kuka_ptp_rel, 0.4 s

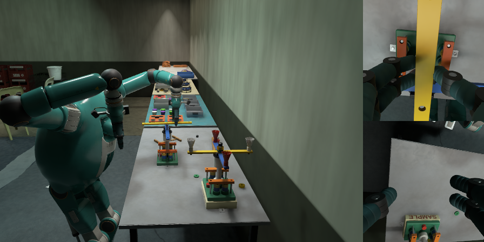R joints 89 112 -51 119 129 -96 -77, 314 -346 1137, -1 21 -98, -40 90 20, 60, tips 0 -39 145, 12 37 147, -12 38 146. L joints 103 75 -76 109 -75 91 -21, 440 236 1033, -1 2 -100, 21 -98 -2, 14, tips 0 17 145, 12 -14 146, -12 -14 146. Torso joints 465. Base. Camera 662 -1288 1506, -12 95 -29, 99 13 1

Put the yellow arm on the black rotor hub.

R: GRIP(59.9)
L: PTP_REL {A1 -0.84, A2 -0.13, A3 -0.24, A4 0.36, A5 -0.75, A6 -0.80, A7 0.18}
L: GRIP(0.6)
